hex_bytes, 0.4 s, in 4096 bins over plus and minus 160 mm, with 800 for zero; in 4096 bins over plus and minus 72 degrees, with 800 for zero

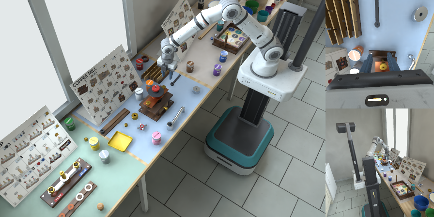R 27 1256 1246, 0 100 -1, 88 0 -48, 39. Base. Camera 1410, 0 78 62, 100 0 0

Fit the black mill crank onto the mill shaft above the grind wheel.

B10805A657FF805862A4C800800800
